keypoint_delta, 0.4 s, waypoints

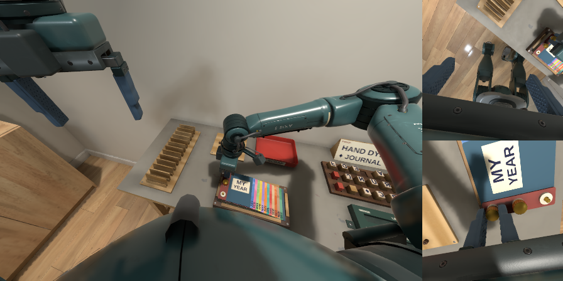R 62 452 272, 0 100 0, -29 0 -96, 19. L -184 137 189, 0 100 0, 99 0 14, 110. Base. Head -8 47. Camera 536, 0 73 69, 100 0 0

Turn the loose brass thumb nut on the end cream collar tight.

R499500500514500483490500517 L500500500 B500500500
